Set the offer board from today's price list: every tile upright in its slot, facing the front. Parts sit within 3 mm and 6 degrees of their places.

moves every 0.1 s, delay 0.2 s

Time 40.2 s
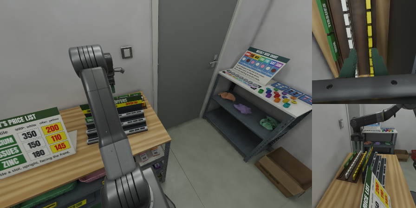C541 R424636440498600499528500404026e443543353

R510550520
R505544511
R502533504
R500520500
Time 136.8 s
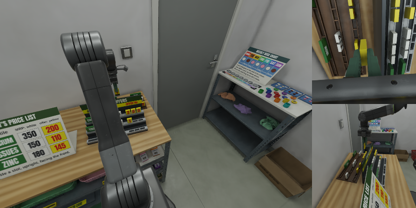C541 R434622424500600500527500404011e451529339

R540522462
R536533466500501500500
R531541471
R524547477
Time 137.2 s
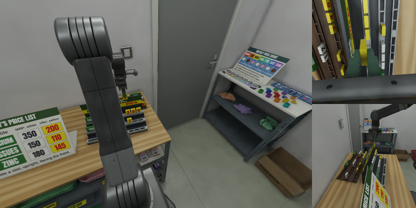C541 R452625408500600500527500404011e460520328

R516550484
R508545491500500499500
R503536496
R500524498
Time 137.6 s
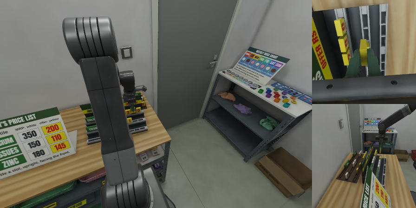C541 R463648397500600500527500404011e461523334

R500514499
R500506499
hold
hold
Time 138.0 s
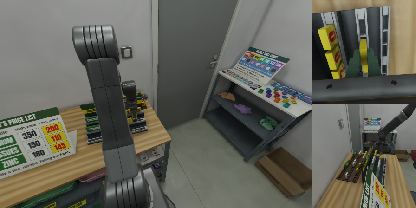C541 R463658396500600500527500404011e460526339

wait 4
R499499498
hold
R500499499
hold
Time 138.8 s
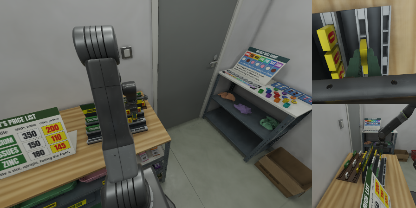C541 R463658397500600500527500404011e460527339

R501500499
R501502499
R501503499
R500504499
R500505499
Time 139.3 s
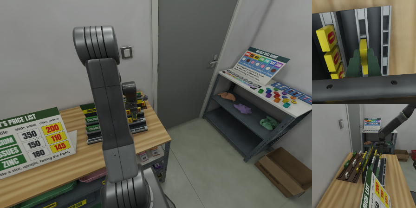C541 R463659397500600500527500404011e460527340

R500507499
R500507499
R500507499
R500505499
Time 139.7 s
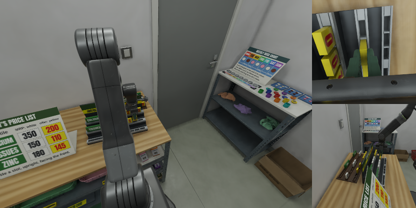C541 R463662397500600500527500404011e460528341

hold
hold
R500500499500500500515
hold
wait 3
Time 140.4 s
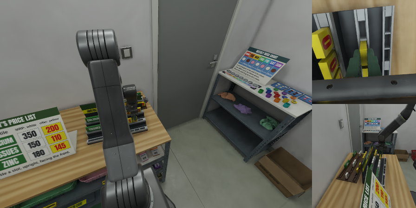C541 R463664397500600500527500404011e459530343

hold
R500497498
R500491498
R500482499
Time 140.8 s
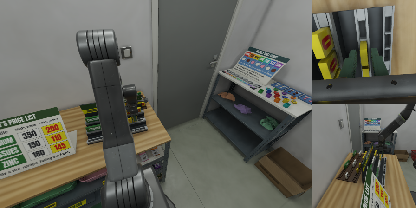C541 R463664397500600500527500404026e459530343

R497467501
R492453503
R482447506
R472449510
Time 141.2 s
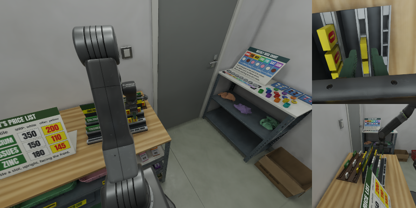C541 R462656397500600500527500404026e460526337

R461456515
R454464518
R449475520
R446484521
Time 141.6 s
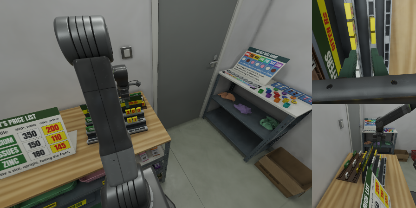C541 R451634402500600500527500404026e458520328

R443492522
R443499522
R445510521500499501500
R449522520
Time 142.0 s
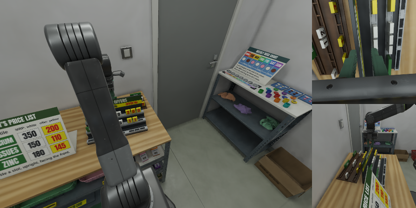C541 R427626412501600500526499404026e449525332

R457536517
R466546513
R476552509
R484554507
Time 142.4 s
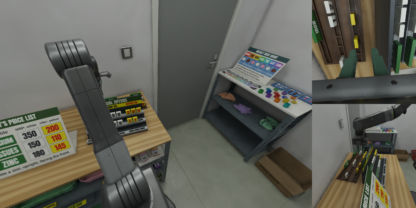C541 R405635421501600499527499404026e435538343

R491548504
R496538501
R500525499
R501515499
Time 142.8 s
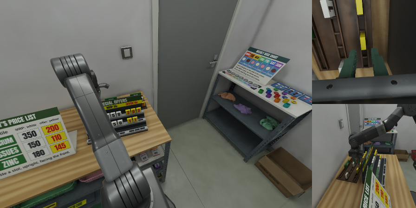C541 R397658425500600499527499404026e427551352

R501507500
hold
hold
hold
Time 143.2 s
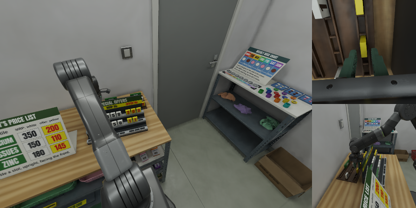C541 R396666425500600499527499404026e425555354

hold
R501499499
R502499499
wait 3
R501506499
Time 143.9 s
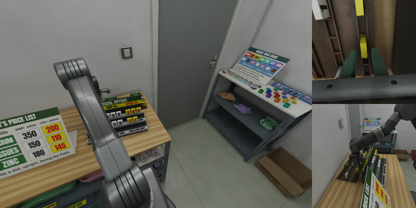C541 R396666425500600500527500404026e425554354

R501513499
R501515499
R501511499501500500474
R501505499
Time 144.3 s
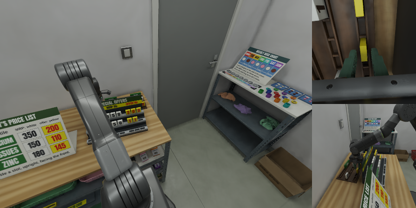C541 R396670425500600500527500404026e424556355

R500501499
hold
R500498500
R501491500
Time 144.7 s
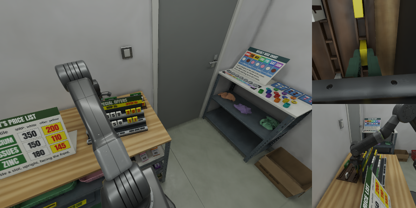C541 R396672425500600500527500404011e424557356

R501480499
R501463499
R502449499
R507440497
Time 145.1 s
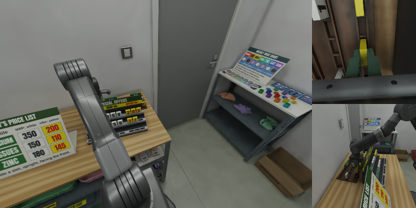C541 R396663425500600501527501404011e426553353

R513437495
R521439493
R528444490
R538452487
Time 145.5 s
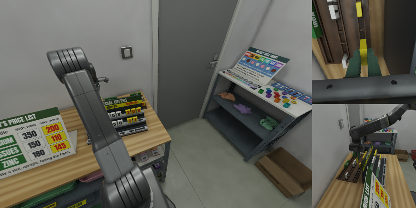C541 R400640424500600501527501404011e431543347

R548461485
R555476482
R559489480
R562497479
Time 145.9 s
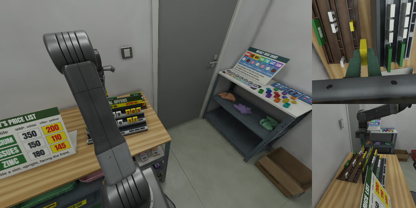C541 R418620418500600501527501404011e443529336

R562502480
R560510480
R558519481
R553530482500501499500
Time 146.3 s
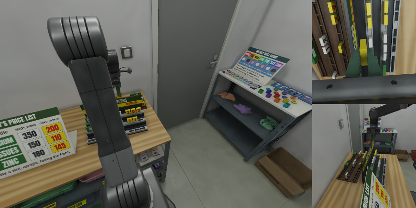C541 R445620409499600501527501404011e456521327

R546539484
R536548488
R526552491
R514548494
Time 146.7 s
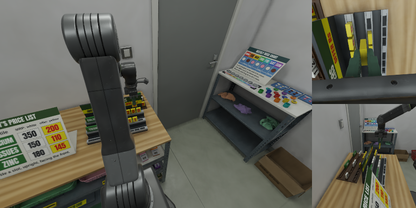C541 R467635401500600500526500404011e464519327

R506540497500500500500
R502527498
R500516499
R499506499
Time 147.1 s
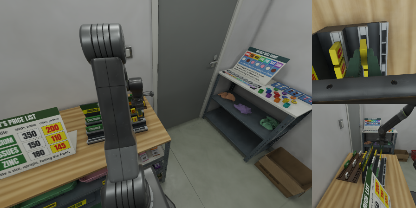C541 R472656399500600500526500404011e465527340

hold
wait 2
R500500499
hold
R500502499
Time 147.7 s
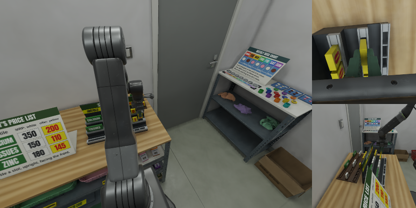C541 R472658399500600500527500404011e465527341

R500503499
R500504499
R500505499
R500507499
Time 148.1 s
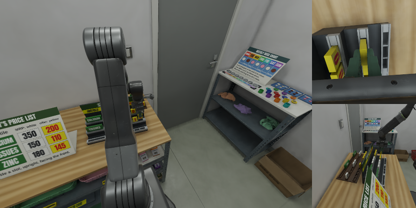C541 R472659399500600500527500404011e465528342

R500507498
R500508499
R500505499
hold
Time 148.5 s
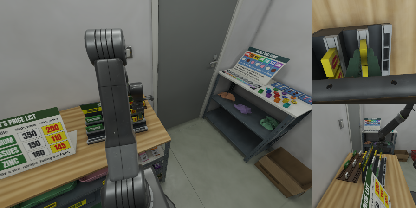C541 R472663399500600500527500404011e464530344

hold
hold
R500500499
hold
hold
R499500499500500500515
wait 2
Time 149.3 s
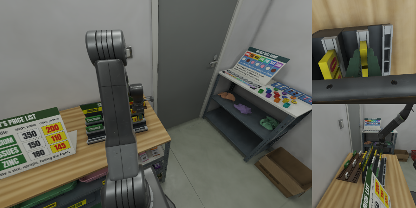C541 R472664399500600500527500404011e464530345

hold
hold
R501499498
R501494498
R500486499
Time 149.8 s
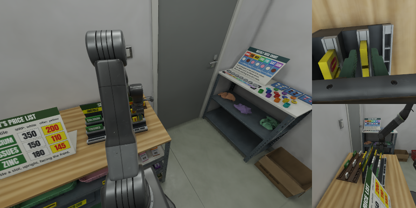C541 R472664399500600500527500404026e464530345

R507477505501500499500
R520471514
R532472527501500499500
R540481539502500498500
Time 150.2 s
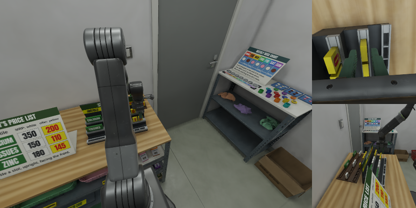C541 R473658400501600500527500404026e465528342

R539490549502500497500
R529495556502500497500
R513499560502500497500
R496502561503500497500
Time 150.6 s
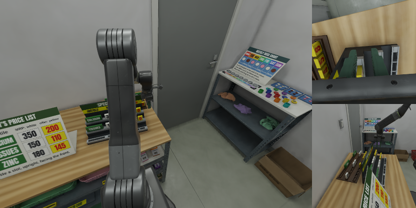C541 R489649416503600502527501404026e472530346

R480505559503500498500
R468507554503500498500
R459509550503500497500
R453510545503500497500
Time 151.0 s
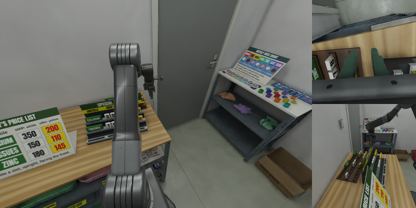C541 R490650443507600505527503404026e472545361

R450511541503500498500
R450512538503499498500
R454516531503499498500
R463520523
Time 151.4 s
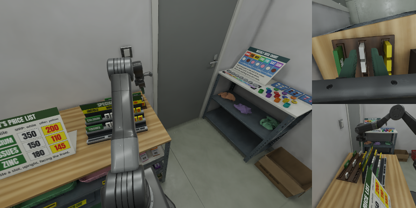C541 R469656466511599508527505404026e458568376

R475519514502500499500
R488516506
R496509501
R500503499
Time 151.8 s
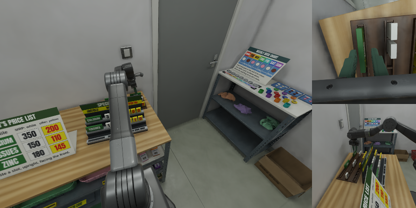C541 R455664476514599511528507404026e451582380

hold
hold
R499506499
R499513499
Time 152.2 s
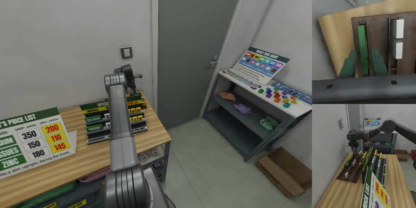C541 R455666476513598511528507404026e451582381

R500515499
R500511499500500500474
R500505498
hold
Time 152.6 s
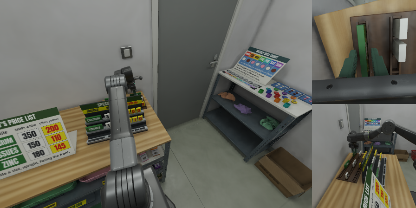C541 R455671476513598511528507404026e451585381

hold
hold
R500499499
R500497499
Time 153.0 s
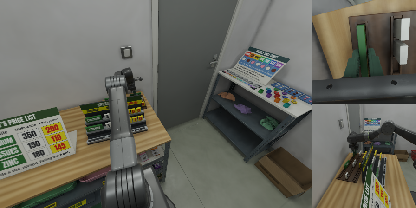C541 R455672476513598511528507404011e451585382

R500490499
R500480498
R499463496
R498449492
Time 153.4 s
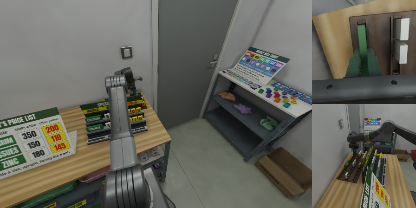C541 R455671476513599511528507404011e451585381

R495444479
R492446466499500500500
R489450457
R487456452
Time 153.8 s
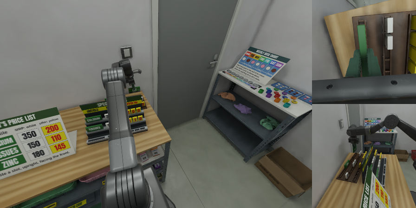C541 R454651472513598511528507404011e451570375

R485461448498501499500
R483465445
R481470444498500500500
R479475442
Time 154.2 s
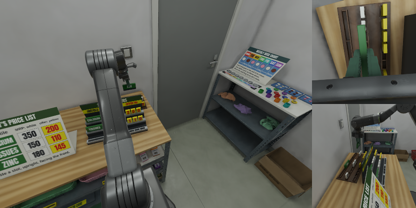C541 R448631452514599510527506404011e450545358

R477482440
R475489439498500499500
R474498440
R473507441498500500500
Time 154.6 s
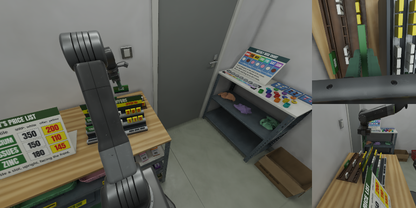C541 R438621427514599509527505404011e449529338

R472514442
R471520445498500500500
R471527448
R472533451
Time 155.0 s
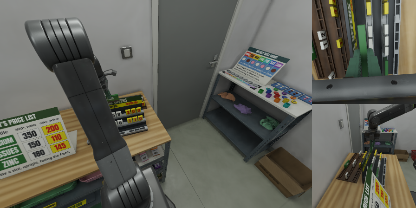C541 R424624399514599507527503404011e446520320

R473536453499501500500
R474540456
R476544462499500500500
R479546468
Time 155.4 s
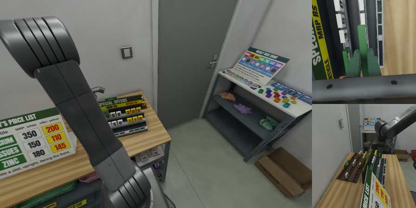C541 R413637380515599506527502404011e441520316

R486544478
R493538488499500501500
R497527495
R500516498
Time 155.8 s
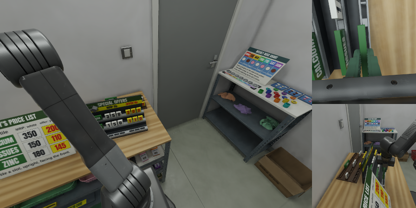C541 R404657367516599505527501404011e428527318

R502507499
R502501500
hold
hold
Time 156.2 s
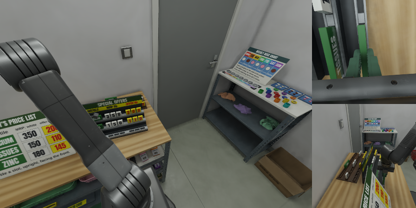C541 R403666365515599504526500404011e423531321

hold
hold
hold
R502499500
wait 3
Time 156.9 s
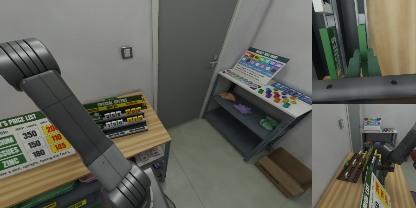C541 R403666366515599504527500404011e423531321

R501501499
R501503499
R501504499
R501504500
R501505500
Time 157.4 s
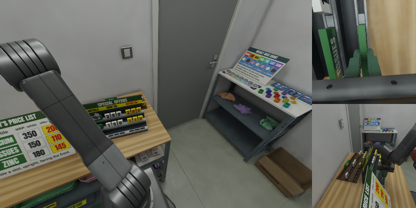C541 R403667366515599504526500404011e422531321

R501507499
R501508499
R501506499
R501503500
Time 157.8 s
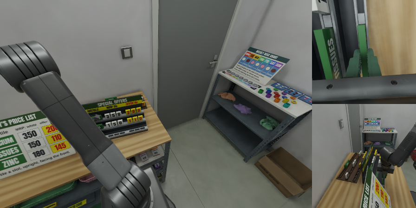C541 R403670366515599504526500404011e421533323

hold
hold
R501502499500500501515
hold
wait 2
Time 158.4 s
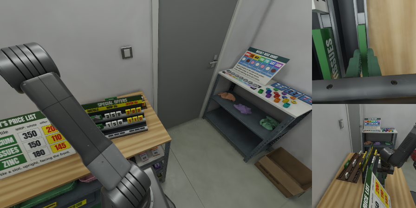C541 R403671366516599504526500404011e420534323

hold
R501499500
R501494500
R501486500
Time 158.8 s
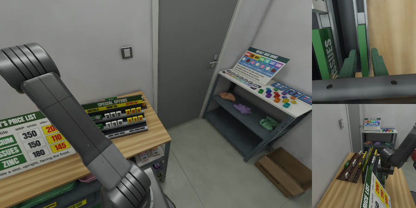C541 R403671366515599504527500404026e420534324

R501471501
R502455505
R503446514
R503444526499500501500
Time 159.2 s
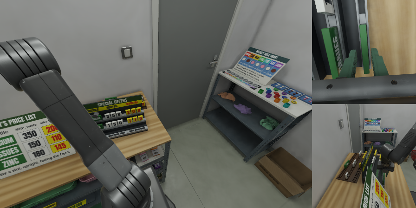C541 R403662366515599504527500404026e424530321

R504449537499500502500
R505456546499500502500
R505465553499500503500
R505474559499500503500
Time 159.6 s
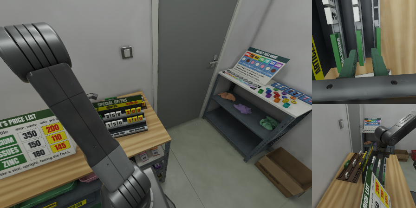C541 R404639380512599503527500404026e436523317

R506484562500499503500
R506493563500499503500
R506500563499500503500
R506507563499500503500
